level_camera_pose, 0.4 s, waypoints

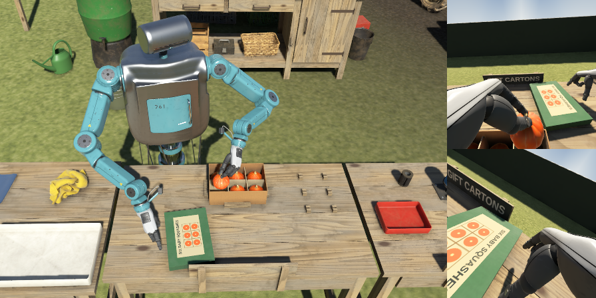R -233 1413 962, 27 96 5, 18 0 -98, 68, tips 15 -10 124, 15 103 125, 6 44 74. L 25 1286 1192, -57 79 -23, -37 0 93, 0, tips 15 -35 125, 16 -55 126, 6 -44 65. Base. Camera 1468, 2 69 72, 100 -2 0
R442853491527596505518500402068t500500500i500500500m500500500 L506822548443579477463500593000t500500500i500500500m500500500 B500500500

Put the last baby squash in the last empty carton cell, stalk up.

R442853490527596505518500402068t500501500 L504822554442579482470500595000t501491497i501509497
